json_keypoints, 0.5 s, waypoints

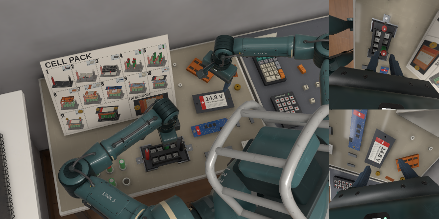R 497 -185 917, 0 0 -100, 91 40 0, 78. L 386 73 911, 0 -1 -100, 98 -18 1, 30. Base. Camera -48 318 2144, 39 -21 -90, -46 -89 2
{"right": {"points": [497.0, -185.5, 1036.7, 452.6, -205.2, 916.6, 542.2, -165.5, 916.9]}, "left": {"points": [385.7, 73.7, 1031.3, 410.8, 68.3, 911.4, 361.5, 77.2, 911.2]}, "base": [0.0, 0.0, 0.000]}

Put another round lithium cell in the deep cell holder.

{"right": {"points": [496.9, -185.3, 1036.7, 448.3, -187.7, 916.5, 546.2, -182.9, 916.8]}, "left": {"points": [394.5, 176.1, 1039.1, 419.1, 177.7, 919.0, 369.0, 173.7, 919.2]}, "base": [-0.2, 0.0, 0.000]}
